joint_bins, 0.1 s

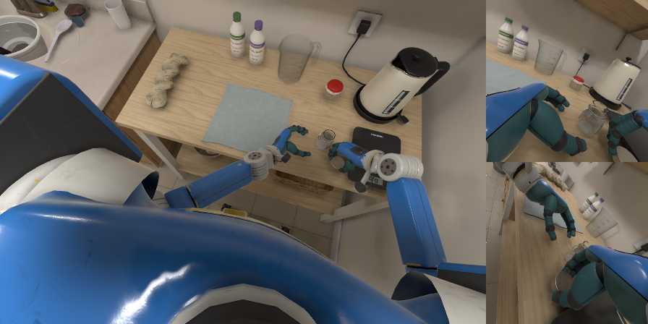R joints -1 30 -18 102 45 -58 -29, 465 -192 26, 0 0 -100, 71 71 0, 37, tips 15 21 124, 22 72 125, 3 73 125. L joints -2 7 -39 83 -50 -11 133, 495 -68 38, 35 -84 -41, -92 -39 0, 70, tips 15 -4 124, 21 -89 126, 4 -89 125. Torso joints 765. Base. Camera 105 19 710, 34 13 -93, 36 -93 0

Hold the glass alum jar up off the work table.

130 134 130 136 136 120 127 59 128 128 128 128 128 128 128 128 128 130 125 129 124 127 128 128 187 128 128 128 128 128 128 128 128 128 128 128 128 128
